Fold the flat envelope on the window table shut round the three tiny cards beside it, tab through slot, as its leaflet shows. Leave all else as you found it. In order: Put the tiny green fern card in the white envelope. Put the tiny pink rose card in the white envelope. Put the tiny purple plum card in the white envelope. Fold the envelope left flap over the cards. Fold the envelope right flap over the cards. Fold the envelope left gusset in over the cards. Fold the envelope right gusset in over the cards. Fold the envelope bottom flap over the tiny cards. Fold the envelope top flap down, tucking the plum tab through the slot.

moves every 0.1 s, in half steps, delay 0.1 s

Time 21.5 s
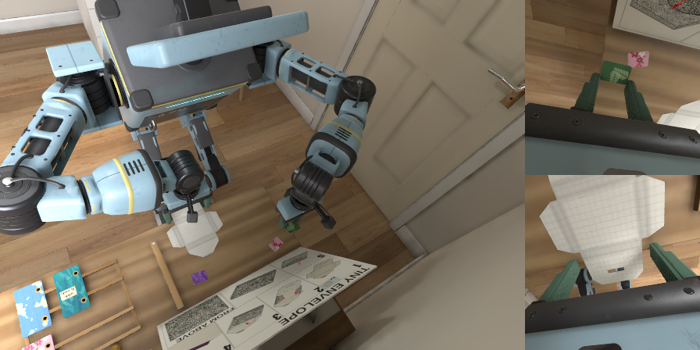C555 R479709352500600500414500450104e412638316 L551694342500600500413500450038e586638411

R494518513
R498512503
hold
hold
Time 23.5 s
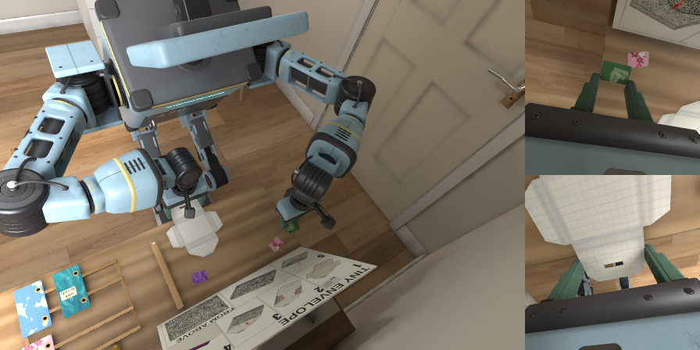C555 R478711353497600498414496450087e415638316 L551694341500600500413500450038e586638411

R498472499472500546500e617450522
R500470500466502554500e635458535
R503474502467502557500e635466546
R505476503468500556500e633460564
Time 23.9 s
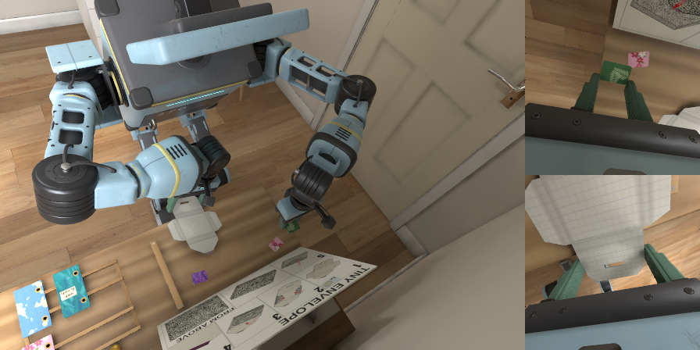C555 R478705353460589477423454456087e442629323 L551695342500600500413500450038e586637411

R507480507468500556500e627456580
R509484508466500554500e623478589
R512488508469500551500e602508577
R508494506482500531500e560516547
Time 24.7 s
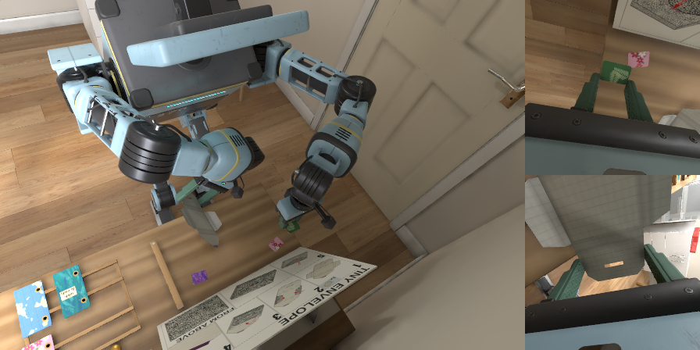C555 R479702354437569464440428466087e461623335 L551694342500600500413500450038e586637411

R513512509534500441500
R533512519533500443500
R547512527533500443500
R557516533533500443500
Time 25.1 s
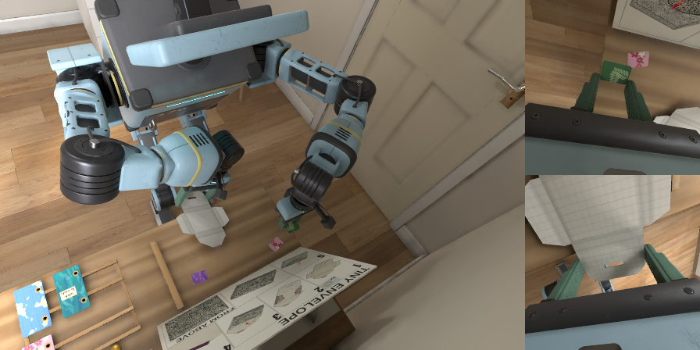C555 R487705359480597488415476452087e441624324 L551694342500600500413500450038e586637411

R561516535536500442500
R561504535536500442500
R554488531534500441500
R538484523534500441500e405552477
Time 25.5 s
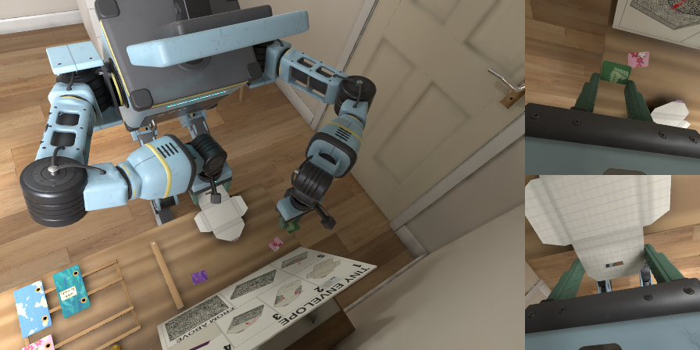C555 R498705365518598510415520452087e426634317 L551694341500600500413500450038e586637411

R522486514533500443500e390558482
R507490504534500441500e375574494
R494492498536498442500e366580507
R487488494536498442500e370574522
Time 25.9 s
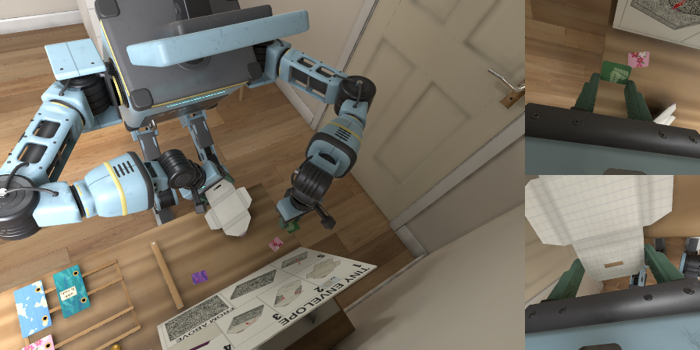C555 R500702366560571536438570465087e400649316 L551694341500600500413500450038e586637411

R486488493533500447500
R490492493519500467500
R499500497506500492500
R508508506487500523500
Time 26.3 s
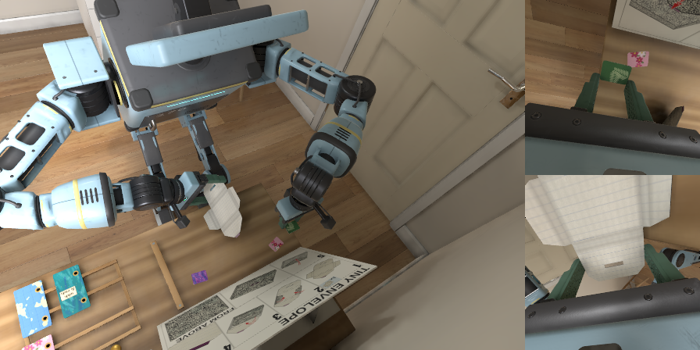C555 R498701365573554542453584474087e385658320 L551694341500600500413500450038e586637411

R512514508475500546500
R513518506466502554500
R511522505465502556500e631430484
R509524501465500556500e638426498
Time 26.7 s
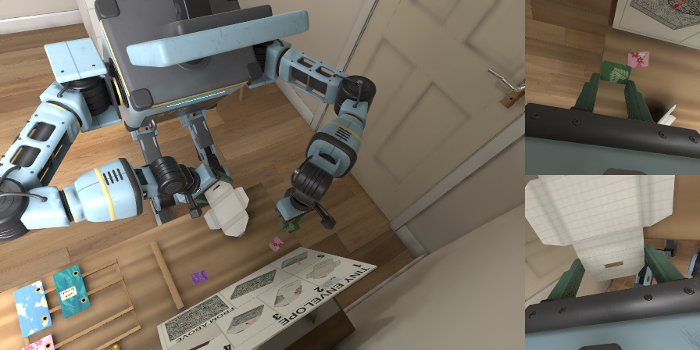C555 R501704367547584527427554459087e408645315 L551694341500600500413500450038e586637411

R506526502468500556500
R504528501470500552500
R503526499471500548500
R501520498480500534500
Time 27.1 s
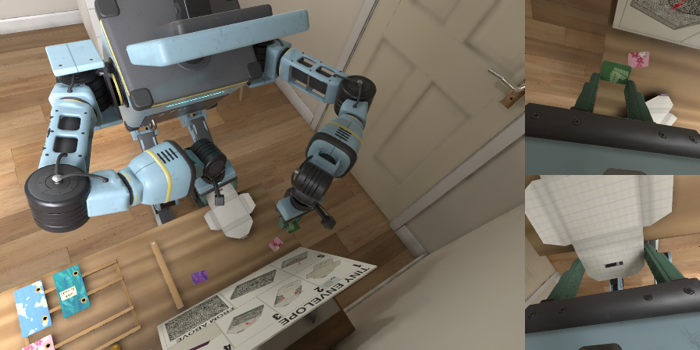C555 R502710367510599506414511451087e437635320 L551695341500600500413500450038e586637411

R498514499488500521500
R498506499494500508500
hold
R500502500500500500500
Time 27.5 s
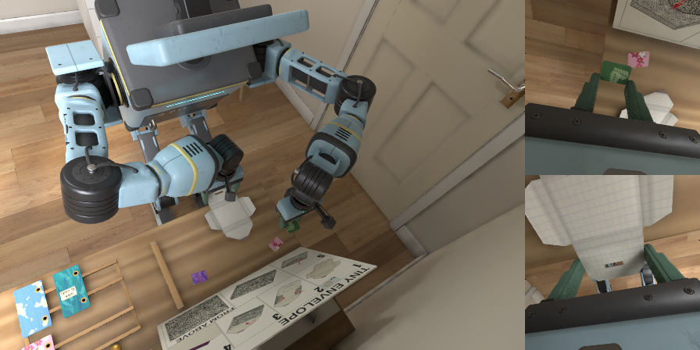C555 R502712367500600500413500451087e443634322 L551694342500600500413500450038e586637411

hold
R500502500500500500515
hold
hold
hold
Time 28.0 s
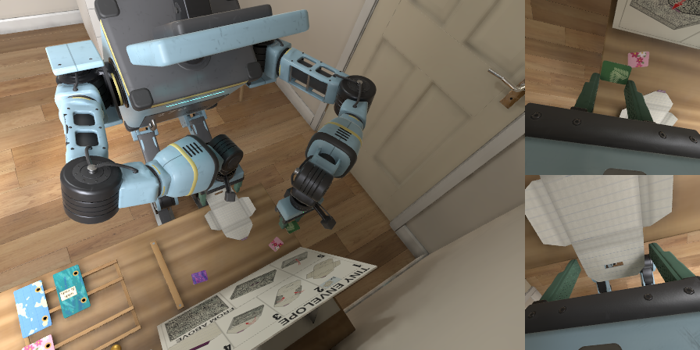C555 R502712367500600500413500451102e443634322 L551694342500600500413500450038e586637411

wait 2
R499496502
R496472502
R492450494e482464502
R475456462
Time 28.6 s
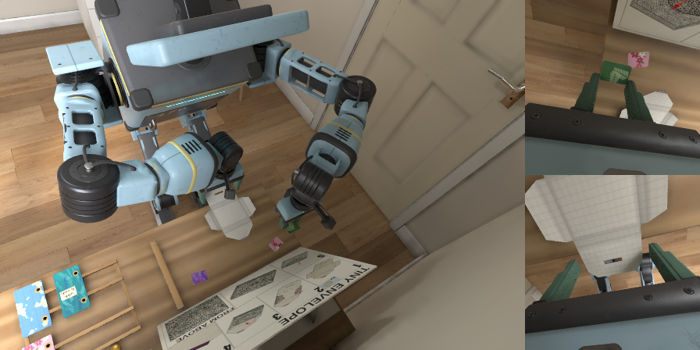C555 R501706366500600500413500451102e441630322 L551694341500600500413500450038e586638411

R457476431
R449486414
R450492409 L492502502
R456492406e418502489 L463510512e494494494
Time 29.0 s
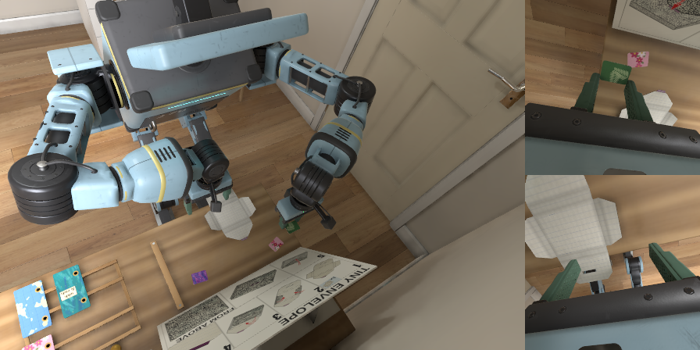C555 R490702347500600500413500451102e422630318 L550695342500600500413500450038e586638411

R465494405e430504494 L431518524
R480496400500504500500e453506498 L414520529
R494500397500508500500 L412522531
R513496398500512500500 L415520530
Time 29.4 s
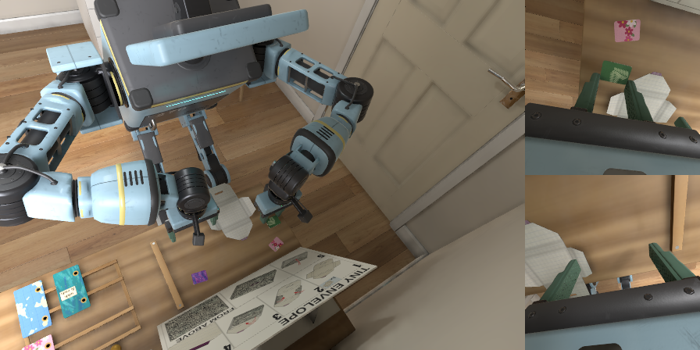C555 R486701327500600500412501453102e411631317 L534699347500600500413500450038e583638407

R525500401499514502500 L414520532
R534500402499514502500 L414520532
R539504406498514499500e546508499 L419520528
R535514422498512499500 L438524521
